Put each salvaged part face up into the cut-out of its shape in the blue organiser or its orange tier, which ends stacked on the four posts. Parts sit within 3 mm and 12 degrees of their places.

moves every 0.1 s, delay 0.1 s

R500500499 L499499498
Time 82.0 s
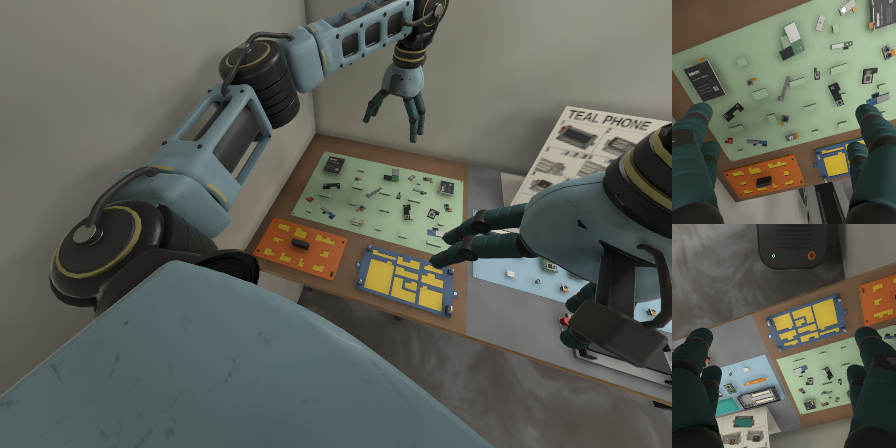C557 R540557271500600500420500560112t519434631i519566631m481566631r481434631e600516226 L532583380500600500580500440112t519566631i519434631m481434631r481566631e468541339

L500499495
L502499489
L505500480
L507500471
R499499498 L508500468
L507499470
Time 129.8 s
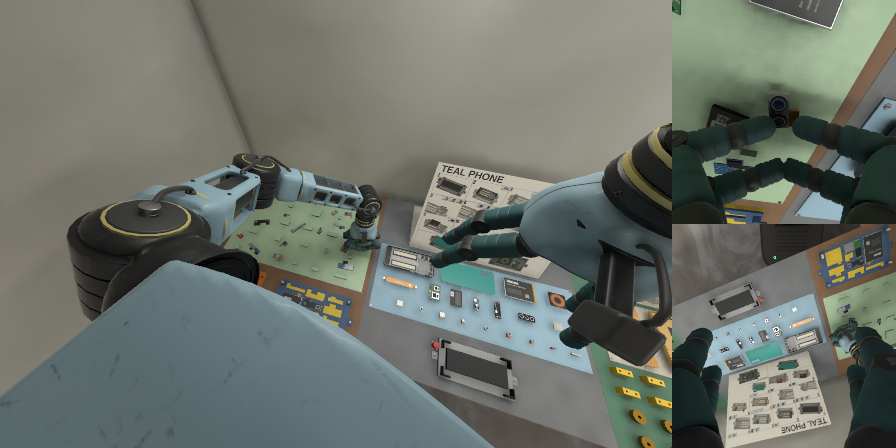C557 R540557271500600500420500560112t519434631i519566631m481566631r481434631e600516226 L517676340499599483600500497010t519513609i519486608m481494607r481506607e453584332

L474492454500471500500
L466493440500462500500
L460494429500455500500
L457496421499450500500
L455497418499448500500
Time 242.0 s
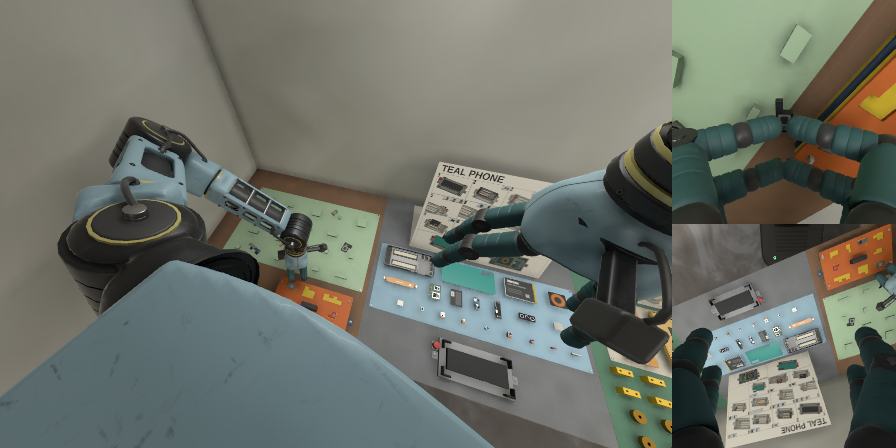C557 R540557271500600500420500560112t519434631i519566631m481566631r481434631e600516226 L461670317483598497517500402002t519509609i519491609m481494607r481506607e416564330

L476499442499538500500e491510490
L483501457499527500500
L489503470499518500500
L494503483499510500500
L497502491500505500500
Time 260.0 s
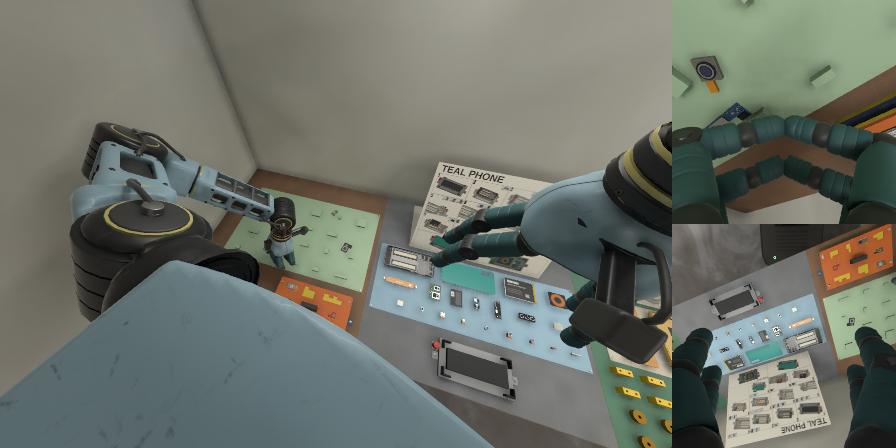C557 R540557271500600500420500560112t519434631i519566631m481566631r481434631e601516226 L449671328478596486555500417000t519507609i519493609m481493609r481507609e408563325

L496492505501462499500
L495491507502451499500r500504500
L494490508502444499500t500501500m500498500
L493490509503439499500
L492491508502437499500m500501500
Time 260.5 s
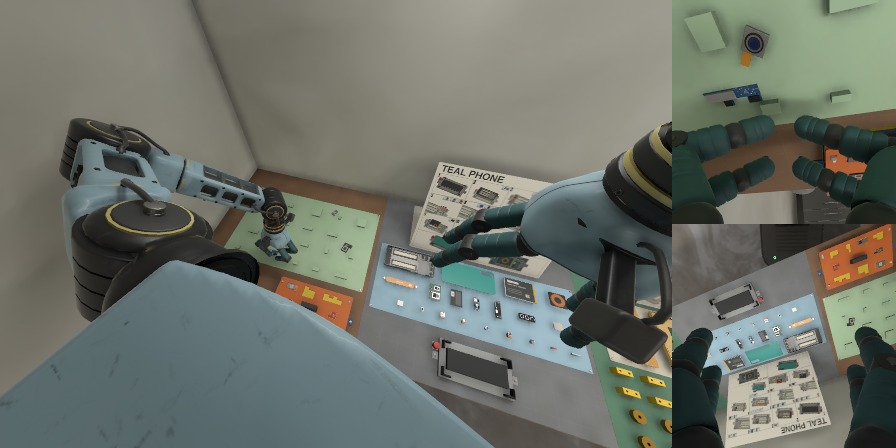C557 R540557271500600500420500560112t519434631i519566631m481566631r481434631e601516226 L447668331489597478591501459012t519514609i519486609m481485609r481514609e405560323

L493492509503437499500t500499500i500501500r500499500
L493493509503437500500
L493495508503437500500
L493496508502437501500
L494497507502438501500
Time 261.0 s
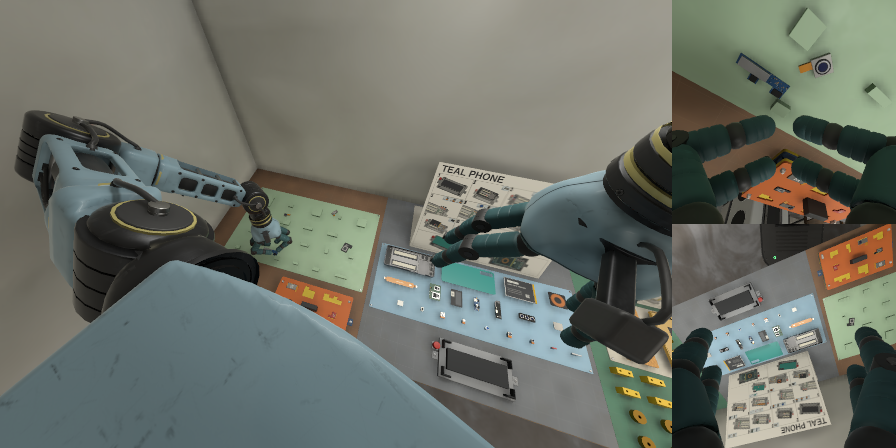C557 R541557271500600500420500560112t519434631i519566631m481566631r481434631e601516226 L445665334508598481591500541011t519514609i519486609m481486609r481514609e399554318

L494498507502442501500
L495498506502449501500
L496499504501458501500
L498501502501469501500
L499503501500479501500
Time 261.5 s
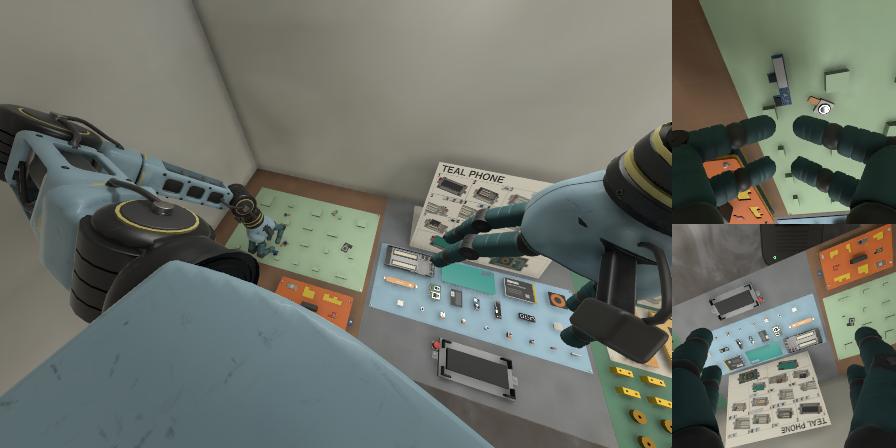C557 R541557271500600500420500560112t519434631i519566631m481566631r481434631e601516226 L443665338516598492543500590011t519513609i519487609m481486609r481513609e396550315

hold
L500502500500494500500
hold
hold
L500499498
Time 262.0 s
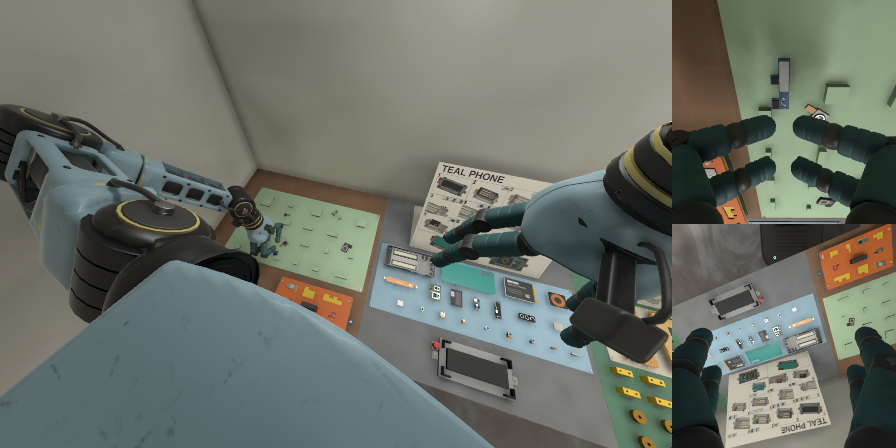C557 R541557271500600500420500560112t519434631i519566631m481566631r481434631e601516226 L443666338517598495529500596011t519513609i519487609m481486609r481513609e396550315

hold
L499501499
L497506500
L494513501
L490521501
L488526502
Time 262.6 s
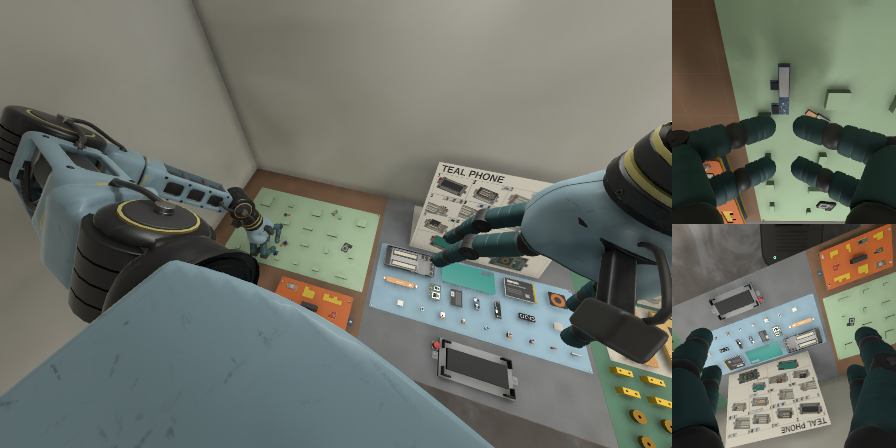C557 R541557271500600500420500560112t519434631i519566631m481566631r481434631e601516226 L442668339517598495529500596011t519513609i519487609m481486609r481513609e397551315

L489526502
L492523501
L495518500501499501500
L499513499t500495500i500505500m500505500r500495500
hold
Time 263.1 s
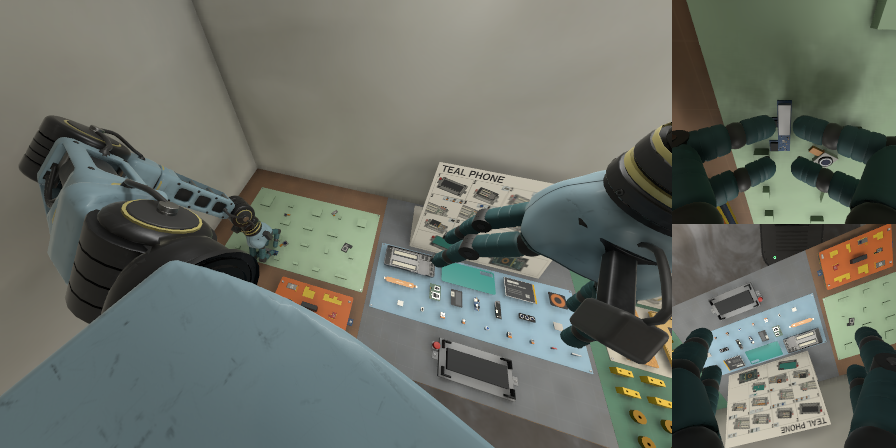C557 R541557271500600500420500560112t519434631i519566631m481566631r481434631e601516226 L439678339517598495529500596011t519513609i519487609m481486609r481513609e400557318

L500504499t500495500i500505500
Lt500495500i500505500m500505500r500495500
Lt500495500i500505500m500505500r500495500
Lt500498500i500502500m500505500
Lt500499498i500503498m500501499r500499499
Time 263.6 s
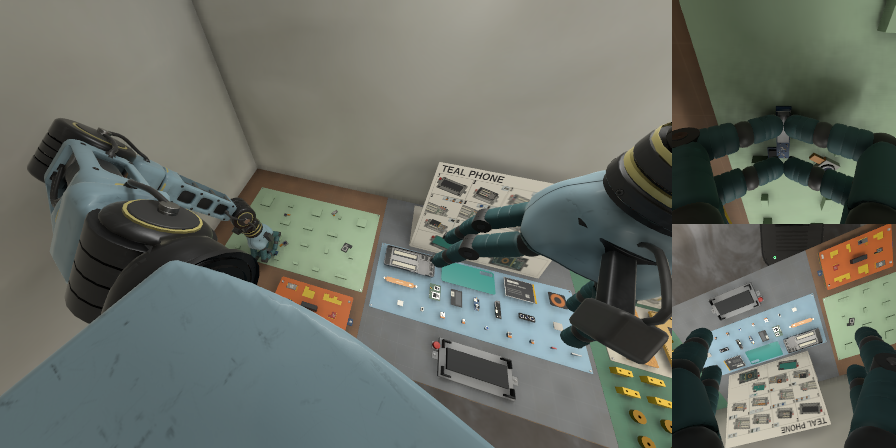C557 R541557271500600500420500560112t519434631i519566631m481566631r481434631e601516226 L438679340516599495529500596000t519507610i519492610m481493609r481507609e400558319

Lt500497496i500506495m500503496r500497496
Lt500495495i500508493m500505494r500495494
L501497499i500507494
L501494498r500495496
L501489498i500508495
